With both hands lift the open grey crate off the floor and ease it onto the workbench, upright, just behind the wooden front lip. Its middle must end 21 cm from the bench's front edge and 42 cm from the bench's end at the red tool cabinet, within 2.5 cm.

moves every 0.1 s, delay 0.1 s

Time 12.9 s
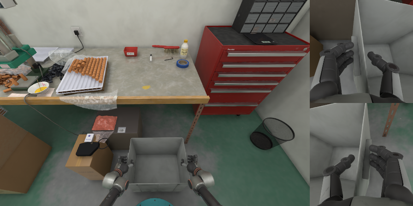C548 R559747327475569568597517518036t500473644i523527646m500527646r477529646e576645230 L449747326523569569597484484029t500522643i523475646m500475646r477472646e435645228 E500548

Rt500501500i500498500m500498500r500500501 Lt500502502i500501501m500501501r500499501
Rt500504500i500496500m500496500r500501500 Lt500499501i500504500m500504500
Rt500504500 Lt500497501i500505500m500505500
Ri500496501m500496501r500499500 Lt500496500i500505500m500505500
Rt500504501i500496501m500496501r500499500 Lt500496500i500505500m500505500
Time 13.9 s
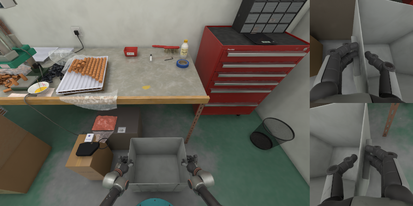C548 R559747327475569568597517518016t500482645i523516647m500516647r477530647e576645230 L450747326523569569597484484013t500516645i523485647m500485647r477471647e435645228 E500548

Rt500505500i500494500m500494500 Lt500496500i500505500m500505500
Rt500505500i500494500m500494500 Lt500496500i500505500m500505500
Rt500505500i500494500m500494500 Lt500496500i500505500m500505500
Rt500505500i500499500m500499500 L500500500t500496500i500503500m500503500
Rt500505500 Lt500496500i500500499m500500499
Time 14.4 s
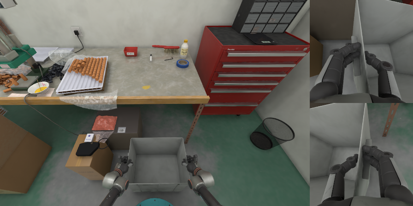C548 R559747327475569568597517518004t500489645i523510647m500510648r477530647e576645230 L449747326523569569597484484002t500511645i523490647m500490647r477471647e435645228 E500548

Rt500505500i500500499m500500499 Lt500495500
Rt500503499i500496499m500496499r500498500 Lt500496498i500505498m500505498r500504499
Rt500510495i500491497m500491497r500493499 Lt500489494i500510497m500510497r500509498
Rt500517490i500487495m500486495r500488497 Lt500482489i500515495m500515495r500513497
Rt500520488i500486494m500486494r500487497 Lt500480488i500514494m500514494r500513496
Rt500520488i500486494m500486494r500487497
Lr500512497
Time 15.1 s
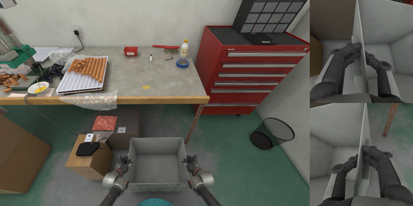C548 R559747328476569568597517518000t500493644i523509647m500509647r477527646e576645230 L449747326522569569597484485000t500508644i523492646m500492646r477473646e435645228 E500548

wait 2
R499498500 L501498500
R499496500e504495501 L501496500e498496500
R499491500e504491502 L501491500e498491501
R499485501e503486501 L501485501e498486501
R499480501e503482500 L501480500e498483500
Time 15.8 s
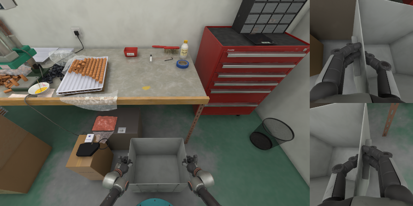C548 R559748327475569568597517518000t500493644i523509647m500509647r477528646e576645230 L449748325522569569597484485000t500508644i523492646m500492646r477473646e435645227 E500548

R500474500e504479496 L501475500e498480496
R500471500e504478494 L501472500e497479493
R500471500e504478494 L501470501e497479493
R499474500e503479496 L500473500e497479495
R499477500e502479498 L500477499e498479498
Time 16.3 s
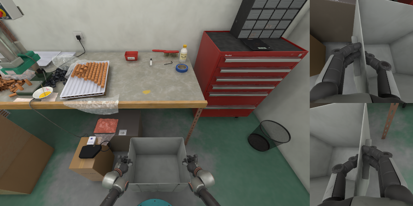C548 R559745327476569568597517518000t500493644i523509647m500509647r477527647e577644228 L449745325522569569597484485000t500508644i523492646m500492646r477473646e434645225 E500548

R499478500e502479499 L500478499e498479499
R500477500e502479498 L501477500e499479499
R500476499e503479497 L501477500e499479498
R500478499e503479498 L501478499e498480499
R499480498e502480500 L500479499e498480499
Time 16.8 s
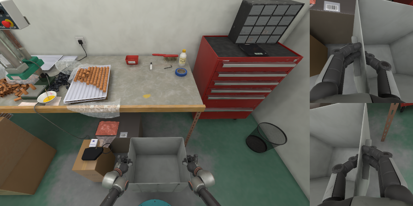C548 R559745327476569568597517518000t500493644i523509647m500509647r477528647e577644228 L449745325522569569597484485000t500508644i523492646m500492646r477473646e434645225 E500548

R499478499e502480498 L500478499e498480498
R499477499e502480497 L500477500e498480498
R500477500e502480498 L501478499e498480498
R500479499e502480499 L501479499e498480499
R499479499e502480499 L500479499e498480499
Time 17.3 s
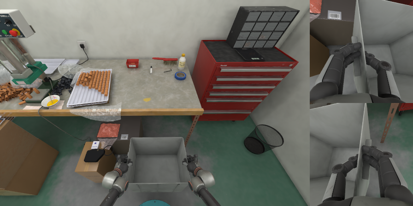C548 R559745327476569568597517518000t500493644i523509647m500509647r477528647e577644228 L449745325522569569597484485000t500508644i523492646m500492646r477473646e434645225 E500548

R499479499e502480499 L500479499e498480499
R499479499e502480499 L500479499e499480499
R500479499e503480500 L501479499e499480499
R500478499e503479498 L501477499e498480498
R500478499e502479498 L501478499e498480498
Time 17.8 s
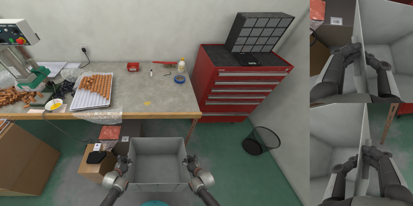C548 R559745327476569568597517518000t500493644i523509647m500509647r477528647e577644228 L449745325522569569597484485000t500508644i523492646m500492646r477473646e434645225 E500548

R499477499e502479498 L500478499e498480498
R499477499e502479498 L500477499e498480498
R499478499e502479499 L500478499e498479498
R500478499e503479498 L500478499e498479498
R500478499e503479499 L501478499e498480499
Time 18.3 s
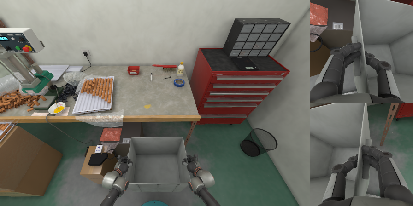C548 R559745327475569568597517518000t500493644i523509647m500509647r477528647e577644228 L449745325522569569597484485000t500508644i523492646m500492646r477473646e434645225 E500548

R500477499e503479498 L501478499e498479499
R499478499e502479498 L500478499e498479499
R499477499e502479498 L500477499e498479498
R499478499e502479499 L500478499e498479499
R500482499e502479502 L501481499e499480502
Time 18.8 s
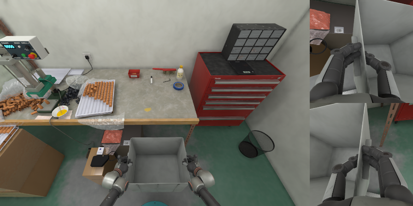C548 R559746327476569568597517518000t500493644i523509647m500509647r477528647e577644228 L449746325522569569597484485000t500508644i523492646m500492646r477473646e434645226 E500548

R500486499e501483504 L501486499e499483504
R499490499e501489504 L500491499e500489504
R499494499e502496501 L500494500e499496501
Re503500499 Le498500498
hold
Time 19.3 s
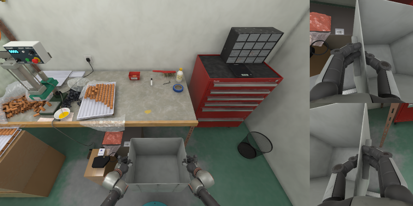C548 R559747327475569568597517518000t500493644i523509647m500509647r477528647e576645230 L449747325522569569598484485000t500508644i523492646m500492646r477473646e435645228 E500548

hold
hold
R499490500 L500491500
R499483501 L500483501
R498475503 L499474502
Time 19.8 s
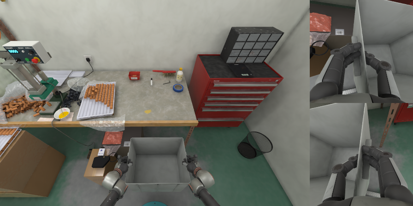C548 R559744327476569568597517518000t500493644i523509647m500509647r477528647e577644228 L449744326522569569598484485000t500508644i523492646m500492646r477473646e433645225 E500548

R497468503 L499468503
R497460505 L498461504
R497454506 L498454506
R496448507501499501500 L497448507
R496445507e527492490 L497445507e467493490
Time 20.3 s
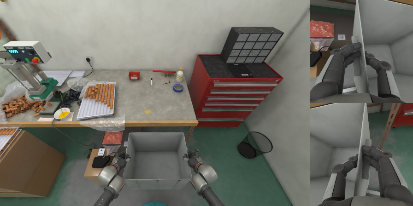C548 R558724331476569568597517518000t500493644i523509647m500509647r477528647e586642219 L448724329522569569598484485000t500508644i523492646m500492646r477473646e422642216 E500548

R495444507500499501500t500519489r500487496e526492495 L497444508e466492495
R495443509e524493499 L496444509500501499500
R494444509499499501500e522494504 L496444509499501499500
R494444509498499500500e521495509 L496444510498500499500
R494443510497500500500e519495515 L496444510497500499500
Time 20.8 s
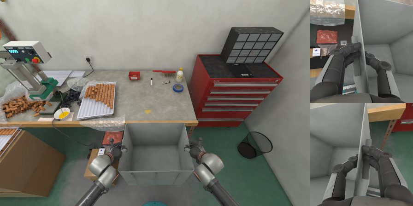C548 R555695336475571566597517518000t500493644i523509647m500509647r477527646e597638219 L445695334522571567598483486000t500508644i523492646m500492646r477473647e405638216 E500548

R494443510496500501500 L495443511496501500500
R494444510496499501500 L495443511496501500500
R494444511496499500500 L495443511497501499500
R494443511496499500500e510498532 L495444511496501499500e481494529
R494443510496499501500e509497536 L495444511496501500500e482494534
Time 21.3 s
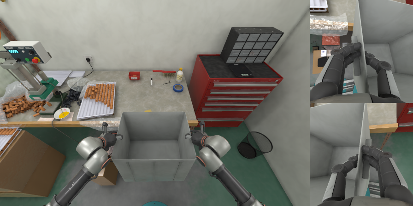C548 R552666342476576560597518516000t500493644i523509647m500509647r477528646e603637232 L443666340523576561597482487000t500508644i523492646m500492646r477473647e394636228 E500548

R494444510496499501500e505498539 L496443510496500500500e485494536
R494444510496499500500e501497543 L496443510496500500500e488493538
R494443509497499500500e499495545 L496443509497501500500e490491540
R495442507497500500500e497494545 L496443508498501499500t500480488i500512495m500513495r500513496e492490540
R496442505e496492545 L497442506e494489541
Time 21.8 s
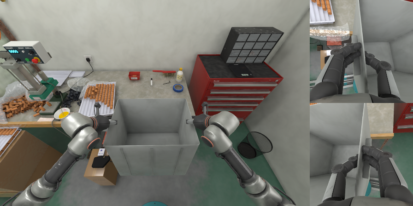C548 R550638347476579556597520515000t500493644i523508647m500509647r477528646e604635253 L440638345523579557597481488000t500508644i523492646m500492647r477473647e388632247 E500548

R496443506e495490546 L498442506e496488543
R496445511500499501500e493487548 L498445511e498486546
R496450519501499501500 L497450519501501500500e500484547
R495465533502499500500 L496465533502501500500e503485541
R493482545504499500500 L495482546503500500500e506488533
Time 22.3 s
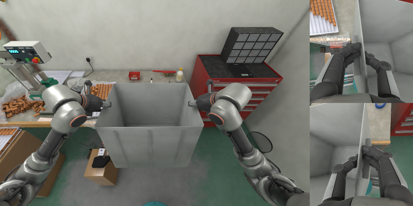C548 R548613357475579557597519515000t500493644i523509647m500509647r477527646e599628277 L438613355522578558597482487000t500508644i523492646m500492647r477473646e388625270 E500548

R493493552505500501500 L495493552505500499500e507490527
R493498553505500501500 L494497553505500499500e508492523
R493499552505499501500 L495499552505500500500e510492523
R494499551505499501500 L495499552505500500500e510491524
R495500550505500500500 L496500551505501499500e511489525
